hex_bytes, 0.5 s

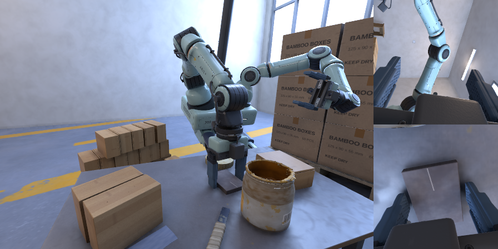R 108 277 449, 0 100 0, -91 0 -41, 80. L 412 47 649, -93 -27 -24, 27 -96 6, 94. Camera 292, 0 26 97, 100 1 0

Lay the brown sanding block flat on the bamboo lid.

800800800800800800BB6800800800800800800000
